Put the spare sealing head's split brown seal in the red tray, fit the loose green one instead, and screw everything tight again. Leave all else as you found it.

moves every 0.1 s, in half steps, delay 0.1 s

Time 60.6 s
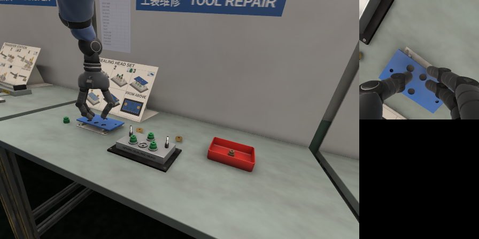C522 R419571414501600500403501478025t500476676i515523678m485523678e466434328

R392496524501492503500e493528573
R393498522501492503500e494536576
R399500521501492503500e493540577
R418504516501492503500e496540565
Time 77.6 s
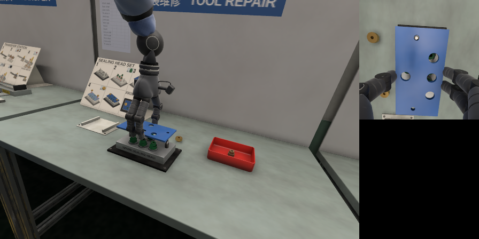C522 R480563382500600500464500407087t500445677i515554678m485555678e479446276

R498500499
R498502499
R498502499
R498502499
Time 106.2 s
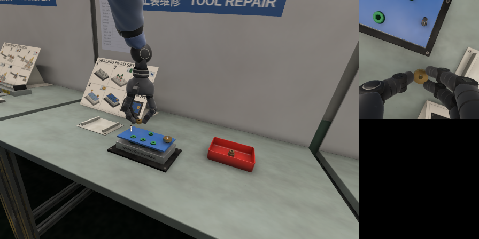C522 R467569415500600501400500505019t500479676i515521678m485519677e473438312

R491456429498454499500t500512496i500488496m500491497
R491478418498446499500
R491494415497444501500t500513495
R493506435497456501500m500491497
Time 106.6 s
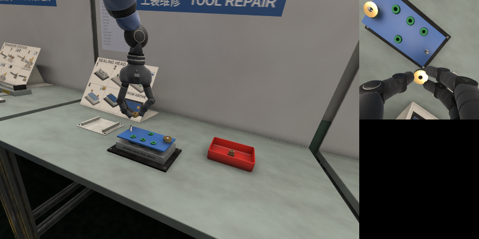C522 R465559400500600501404501473019t500479676i515521678m485519677e470433295

R493510461498474499500
R496508484498488499500
Rt500509497i500491497m500494498
Rt500508497
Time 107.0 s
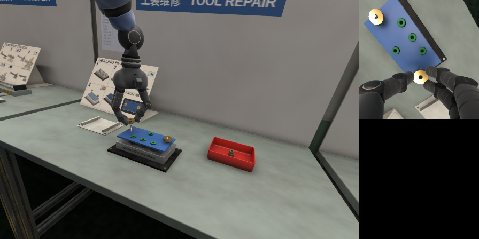C522 R464561391500600501413500451019t500479676i515521678m485519677e471434287

hold
hold
hold
R498498499
R499502502
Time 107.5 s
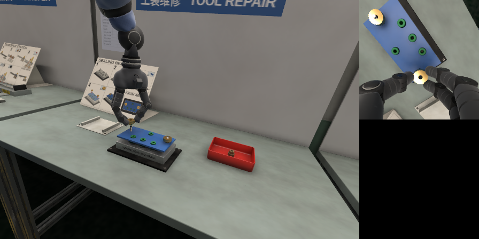C522 R464561391500600500413500451019t500478676i515521678m485519677e471433287

R499504502
R498504499
R497504498
R497506498
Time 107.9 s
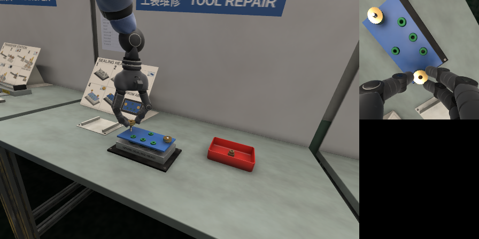C522 R465563391500600500413500451019t500478676i515521678m485519677e471434288

R498510499
R498512499
R498512499
R497510498500502500500
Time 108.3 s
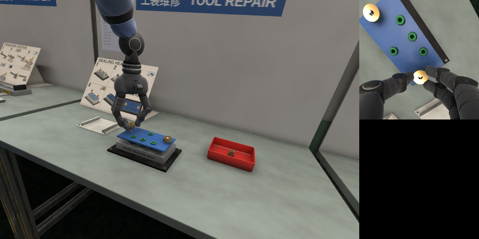C522 R465566391500600500413500451019t500478676i515521678m485519677e472435289

R498506496500514500500
R499500497500528500500
R498498496500534500500t500510497
R498498496500532500500t500511496i500490497m500492498
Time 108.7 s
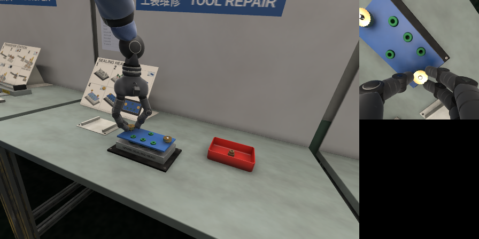C522 R465567391500600500407500464019t500478676i515521678m485519677e474437289

R498498496500520500500t500513495m500491497
Rt500514495i500489496
hold
hold
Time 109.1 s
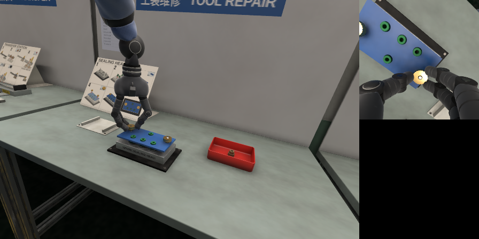C522 R464567391500600500403500475020t500478676i515521678m485519678e474438289

Rt500507498i500495499m500496499
Rt500499500i500500501m500500501
Rt500498500i500502500m500502500
Rt500497500i500503500m500503500
Rt500497499i500504499m500504499
Rt500492500i500508500m500509500
Rt500492500i500509500m500510500
R498496499
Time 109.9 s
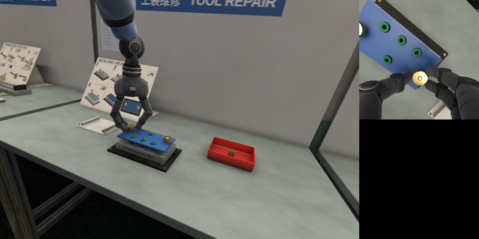C522 R465568391500600500403500475029t500473676i515525678m485524677e475438289

hold
hold
R486498501
R467496504
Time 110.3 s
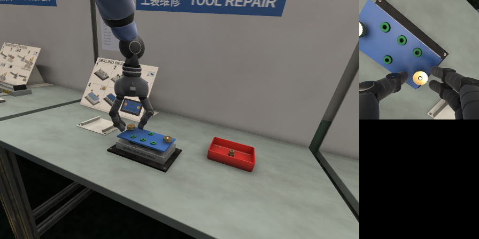C522 R465568391500600500403500475042t500467676i515532678m485532678e475438289

R463496492e496496500
R476496467
R481498451
R471498452t500511498
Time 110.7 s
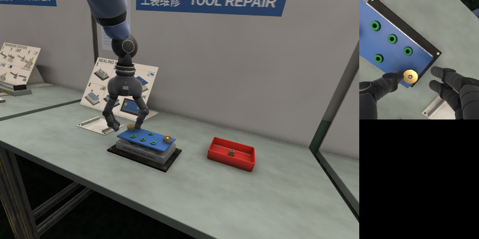C522 R460567389500600500403500475052t500457678i515532678m485532678e473437287

R461498472500500500500t500514498
R460498497t500514498
R469498521t500509499
R483498539t500499500
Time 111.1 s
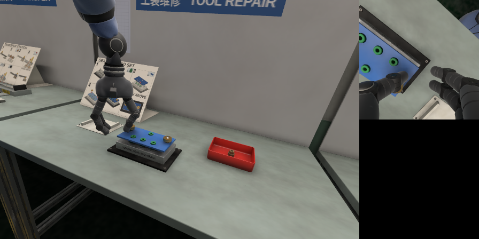C522 R453568382501600500403501476040t500469676i515532678m485532678e473438283

R500498547t500496501
R514498546t500493501
R528498535t500489502
R536498515t500487503
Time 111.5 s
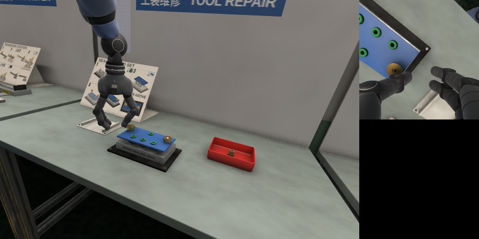C522 R452568392500600500403500476034t500475674i515532678m485532678e472436293

R535498488t500487503
R523498465t500490502
R508498449
R490498443t500501500
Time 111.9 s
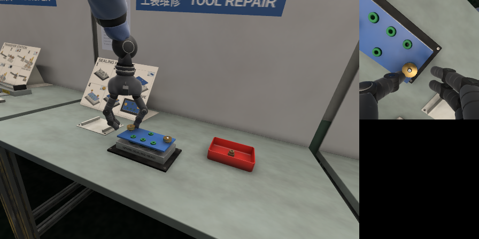C522 R459568392500600500403500475050t500459678i515532678m485532678e474437291

R475498452t500506499
R465496469t500510499
R461496491t500512499
R466498514t500512498
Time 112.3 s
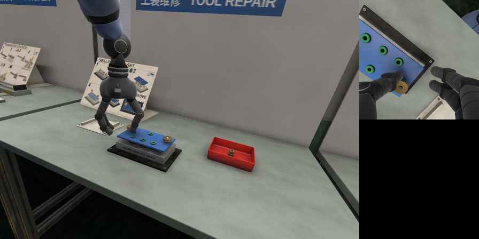C522 R456568382500600500403500476052t500457678i515532678m485532678e474439282

R478498536t500509498
R495498551t500504499
R512498549t500499501
R526498539t500495502
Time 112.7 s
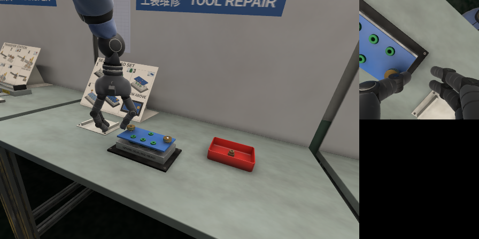C522 R451568389501600500403500476035t500474674i515532678m485532678e473437291

R534498518t500492502
R534498495t500490503
R525498471t500489502
R513498447t500491502e508512451
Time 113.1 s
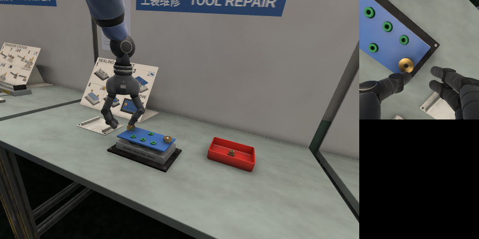C522 R457568395500600500403500475038t500471676i515532678m485532678e473437294

R495498439e506510448
R477498446t500505499
R465498465t500509499
R461498488t500511498
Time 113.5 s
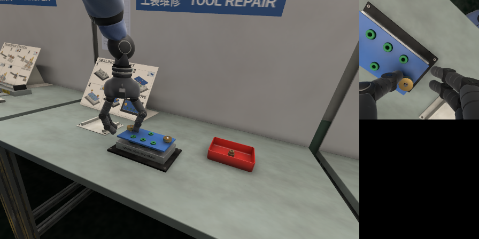C522 R458568384500600501403500475053t500456678i515532678m485532678e474439283

R465498512t500511498
R476498532t500509498
R491498546
R508498552t500499501
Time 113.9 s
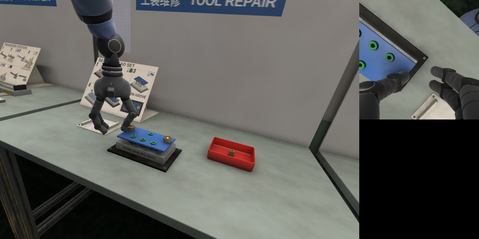C522 R451568385501600500403501476038t500471675i515532678m485532678e473437287

R524498542t500495502
R533498522t500492503
R533498499t500490503
R527498474t500489502
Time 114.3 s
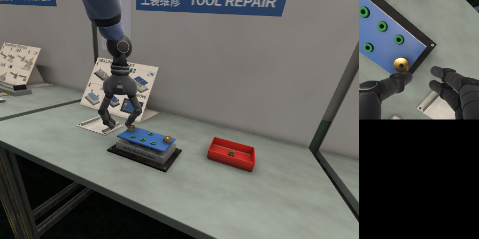C522 R455568395500600499403500476035t500474675i515532678m485532678e473436295

R516498454t500490502
R500498439
R480498444
R465498458t500509499
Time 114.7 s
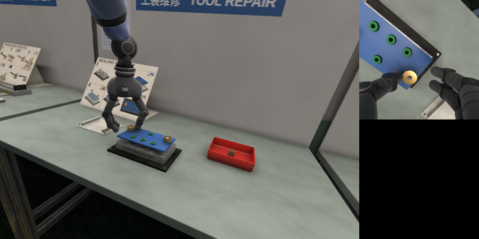C522 R459568387500600500403500475053t500456678i515532678m485532678e474439286

R461496483t500511498
R464496509t500511498
R473498528t500509498
R488498547
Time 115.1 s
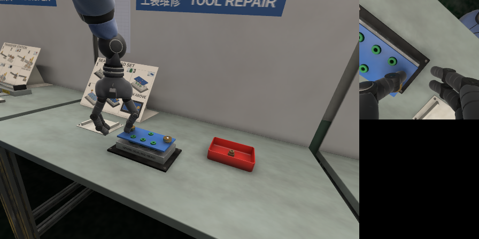C522 R452568383500600500403500476044t500466677i515532678m485532678e474438284

R505496550
R521498546t500496501
R535498528t500493501
R541498506t500491502
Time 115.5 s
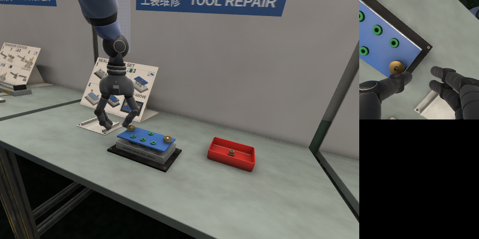C522 R453568393500600499403500476034t500475674i515532678m485532678e473436295

R535496481t500490502
R521496457t500491502e508512456
R499498443t500495501e506510448
R480498441
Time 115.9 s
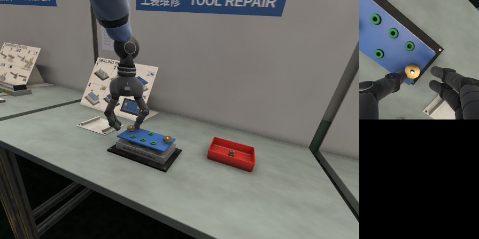C522 R460568391500600500403500475047t500463677i515532678m485532678e474438290

R465496453t500505500
R456496473t500508499
R458498500t500509499
R468498525
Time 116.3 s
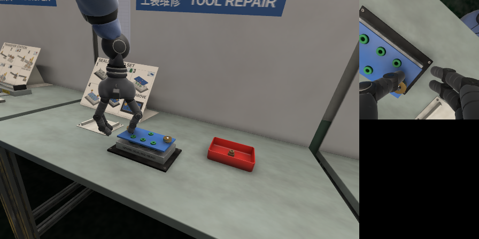C522 R454568382500600501403500476048t500462677i515532678m485532678e474439282

R486498543t500502499
R504496551t500499500
R522498548t500495501
R537498536t500492502
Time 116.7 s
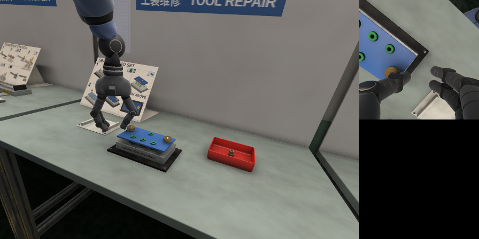C522 R451568390501600500403500476037t500472675i515532678m485532678e473436292

R542498511t500489503
R536498482t500490502
R531496472t500495501
R527494479
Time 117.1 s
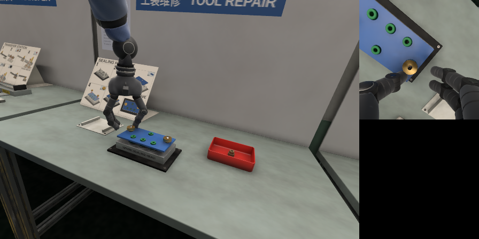C522 R459569393500600500403500476046t500464677i515532678m485532678e474437293

R519496488t500501500
R508498495t500503499
Rt500504499
hold
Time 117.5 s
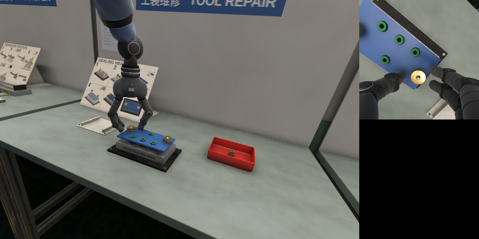C522 R464568391500600500403500475046t500463677i515532678m485532678e475439289

hold
hold
R498498499500476500500
R497498501500452500500t500505499i500496499m500497499
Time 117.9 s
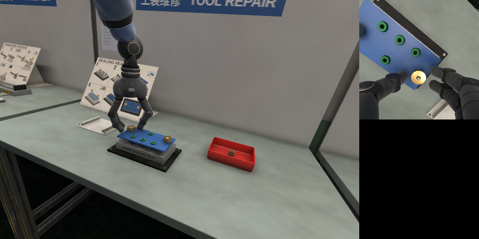C522 R464568391500600500404500473043t500466676i515532678m485532678e475438289

R497498501500430500500t500502500i500499500m500499500
R498496499500414500500t500506499i500495499m500496499e486482508
R498496499500408500500t500499501i500501501m500500501
R497496498500406500500
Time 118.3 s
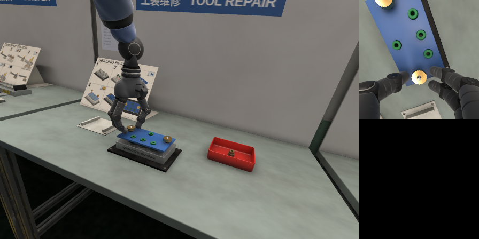C522 R464569391500600500434500425037t500470676i515529677m485529677e472435291

R498496499500414500500i500502501
R498496499501432498500t500499500
R497498498503456499500
R497498498502480501500
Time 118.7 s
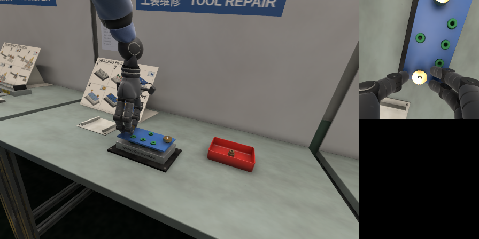C522 R464569391500600500487500401040t500468677i515530678m485530678e469431292

hold
R498496499
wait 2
Rt500504500i500495500m500496500
Rt500512500i500487500m500488500
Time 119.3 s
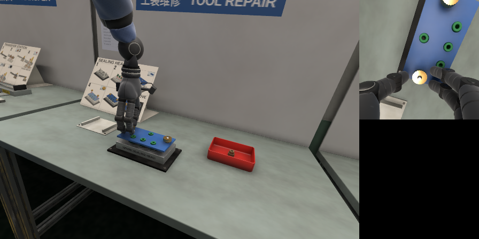C522 R464569391500600500491500400040t500468677i515530678m485530678e468431291

R497498498t500512500m500488500
Rt500512500i500487500m500487500
Rt500502499i500499499m500499499
Rt500513493i500490495m500493496
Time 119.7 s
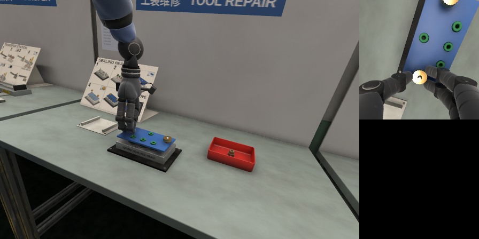C522 R464569391500600500491500400021t500476678i515521679m485519678e468431291

Rt500525487i500482491m500485492
Rt500531484i500477489m500480491
R498494496500504500500t500529485m500482492
R496494495500524500500t500530486i500477491m500480492
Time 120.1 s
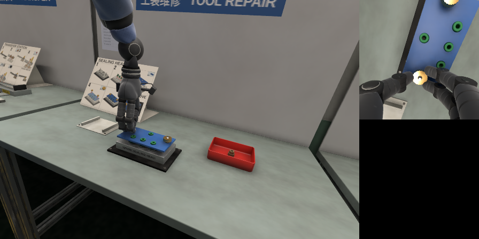C522 R464569391500600500491500400018t500478676i515519677m485518676e469431292

R496494495500546500500i500477491
R496494495500570500500
R496494495500588500500e514518497
R496494495500596500500
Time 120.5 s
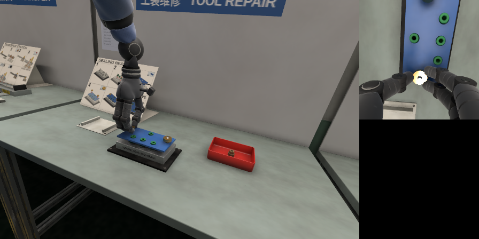C522 R464569391500600500460500409017t500478676i515518677m485517677e471433290

R495494497500596500500
R495494497500598500500
R496496495500596500500
R496496495500594500500
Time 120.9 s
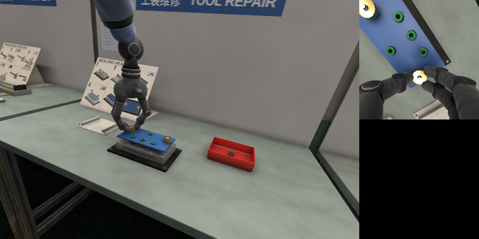C522 R464569391500600500409500458017t500478676i515517677m485516676e474437289

R494494499500580500500t500531485i500482492
R495496501500560500500
R494496506500534500500i500488494m500475490
hold
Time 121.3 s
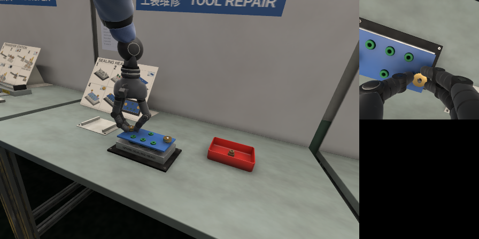C522 R464569389500600500401500515015t500479676i515511675m485521677e477441288

hold
Rt500522490i500494497m500481493
Rt500507498i500498499m500494499
Rt500499500i500501500m500501500
Rt500498500i500502500m500502500
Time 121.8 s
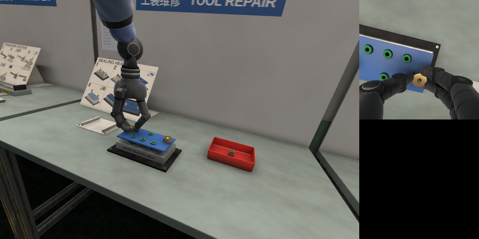C522 R464569389500600500402500519016t500478676i515511676m485521678e477441288

Rt500498500i500503500m500504500
Rt500498499i500504499m500505500
Rt500489500i500520501m500512501
Rt500487499i500524501m500510500
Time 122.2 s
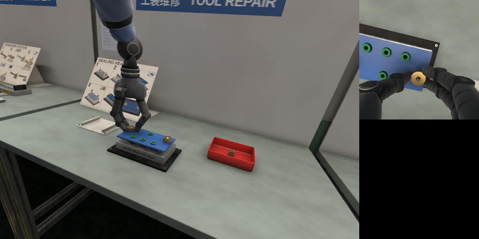C522 R464569390500600500402500519025t500473677i515515676m485524678e476441289

Rt500489500i500522501
Rt500498500i500508501m500503500
R498490496i500499501
R497470498
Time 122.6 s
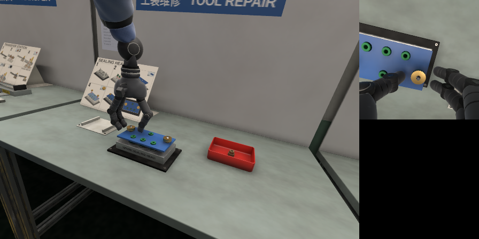C522 R464569391500600500402500519052t500461676i515538677m485534678e477441289

R497444498
R499416497
R502400497
R504404493e464458478
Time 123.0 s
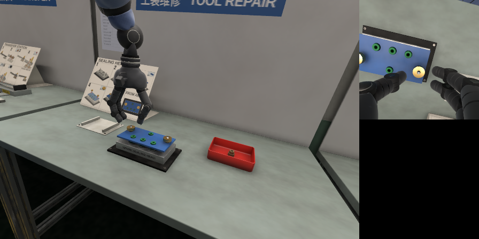C522 R464558390500600500402500519049t500463676i515535678m485534678e473437285

R511420490
R523452486
R526482483
R516496489
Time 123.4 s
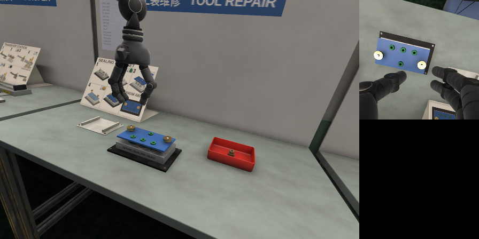C522 R467541388500600500402500519048t500464676i515534678m485534678e466429279

R503498495
hold
hold
hold
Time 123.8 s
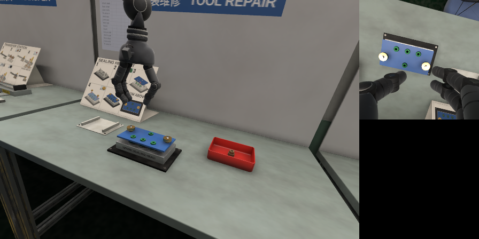C522 R470541387500600500402500519048t500464676i515534678m485534678e466429278

hold
hold
hold
hold
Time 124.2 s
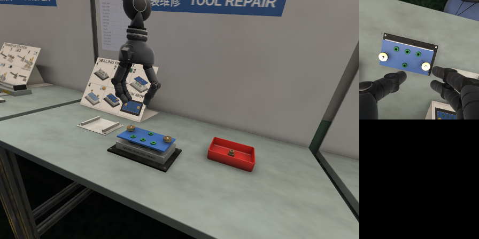C522 R470541387500600500402500519048t500464676i515534678m485534678e466429279

hold
hold
hold
hold
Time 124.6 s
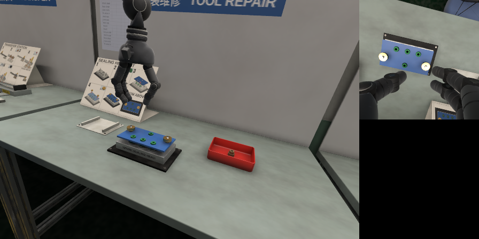C522 R470541387500600500402500519048t500464676i515534678m485534678e466429279

done
